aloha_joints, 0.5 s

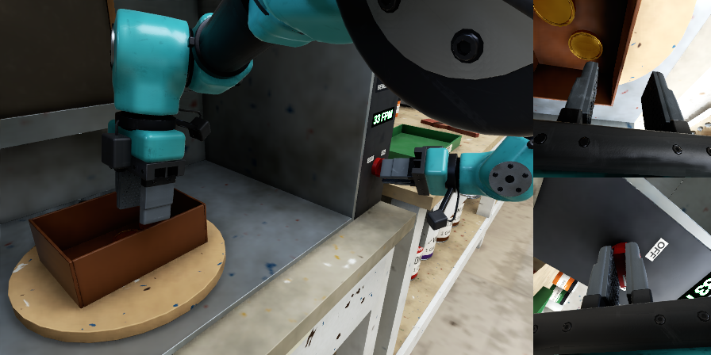R joints 1 30 131 -13 -55 30, 643 -254 88, 95 25 -20, -4 71 71, 11. L joints -14 50 64 -30 76 118, 764 187 126, -1 17 -99, -100 -6 0, 46. Camera 369 362 346, 64 -65 -40, -71 -71 2
[-0.246, 0.879, 1.122, -0.515, 1.329, 2.054, 0.49, 0.016, 0.518, 2.279, -0.222, -0.956, 0.531, 0.12]

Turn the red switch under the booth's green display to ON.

[-0.248, 0.888, 1.114, -0.562, 1.305, 1.959, 0.49, 0.017, 0.519, 2.279, -0.223, -0.957, 0.532, 0.48]
